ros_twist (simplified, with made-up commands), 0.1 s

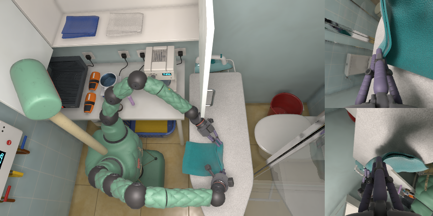R 702 -131 1033, 24 57 -78, -27 -73 -62, 9. L 690 30 1023, 63 -59 -50, -77 -51 -38, 10. Camera 543 -349 2297, -13 43 -89, 99 5 -12

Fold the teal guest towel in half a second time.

right_twist: {linear: {x: 0.114, y: 0.001, z: -0.001}, angular: {x: 0.09, y: -0.07, z: -0.29}}
right_gripper: {position: 0.001}
left_twist: {linear: {x: 0.112, y: 0.001, z: -0.003}, angular: {x: 0.00, y: 0.00, z: 0.00}}
left_gripper: {position: 0.000}
